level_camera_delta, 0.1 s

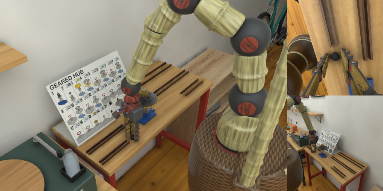R -53 898 891, 1 100 0, -64 1 77, 31. Base. Camera 919, 0 60 80, 100 1 0

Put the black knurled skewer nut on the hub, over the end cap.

R500500500500500500479 B500500500
